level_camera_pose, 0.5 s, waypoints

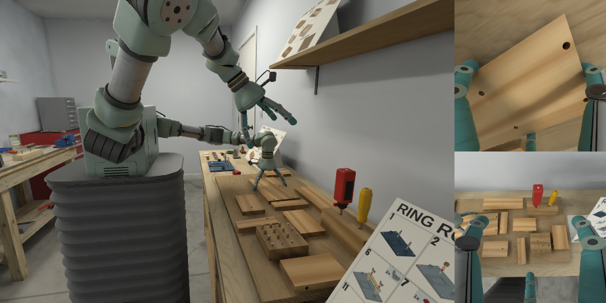R 131 79 659, 61 79 9, -26 31 -92, 142, tips 0 -82 147, 71 41 147, -71 41 147. L 203 432 1085, 0 100 0, -22 0 97, 142, tips 0 89 142, 81 -45 139, -82 -45 139. Base. Camera 462, 0 22 97, 100 1 0
R533520415561579509474531408142t500500500i500500500m500500500 L551608521500600500478500597142t500500500i500500500m500500500 B500500500

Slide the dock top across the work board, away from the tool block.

L536608531500600500462500592142t500493503i483505507m519506508
